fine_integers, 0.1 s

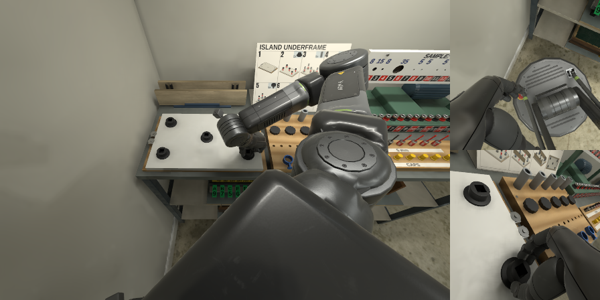R 241 -398 877, 1 1 -100, -20 -98 -1, 34, tips 14 20 125, 24 68 126, 5 69 126, -10 42 56, -22 42 51. L 101 145 789, -61 -35 -71, -75 -2 66, 96, tips 15 12 123, 21 -106 124, 4 -106 125, -13 -107 122, -28 -104 102. Base. Head -46 54. Camera 46 -55 1417, 40 -42 -81, -72 -69 1
24120,-39789,87710,-31189,3158,-221,3378,1438,1993,12450,2388,6848,12580,472,6894,12602,-1000,4233,5604,-2178,4163,5052,10053,14486,78944,18166,-15463,-3242,9600,1505,1201,12308,2108,-10566,12424,399,-10620,12530,-1253,-10690,12154,-2813,-10437,10222,0,0,0,-8032,9419

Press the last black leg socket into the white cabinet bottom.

24233,-40226,89339,-31204,2885,-235,4172,1438,1493,12350,2388,7548,12480,472,7495,12502,-1000,4133,5704,-2178,4063,5152,10063,14476,78926,18166,-15462,-3249,9600,1505,1201,12308,2108,-10566,12424,399,-10619,12530,-1253,-10690,12154,-2813,-10437,10222,-4,-1,-2,-8007,9393
